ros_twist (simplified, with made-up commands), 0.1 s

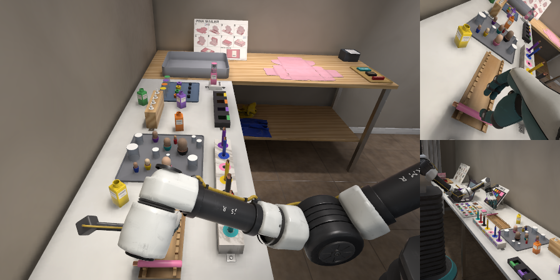R 584 -231 100, 8 -1 -100, -3 -100 1, 25, tips 15 27 125, 24 67 126, 7 67 125, -10 40 66, -22 39 59. Base. Camera 479 109 620, -3 -82 -57, -100 1 3

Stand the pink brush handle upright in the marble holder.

twist: {linear: {x: 0.007, y: 0.017, z: -0.092}, angular: {x: 0.03, y: 0.17, z: 0.02}}
gripper: {position: 0.025}
thumb: {thumb_x: 0.000, thumb_y: 0.000, thumb_z: 0.000}
index: {index_x: 0.000, index_y: 0.000, index_z: 0.000}
middle: {middle_x: 0.000, middle_y: 0.000, middle_z: 0.000}
ring: {ring_x: 0.000, ring_y: 0.000, ring_z: 0.000}
little: {little_x: 0.000, little_y: 0.000, little_z: 0.000}
cmd_vel: {linear: {x: 0.000, y: 0.000}, angular: {z: 0.00}}
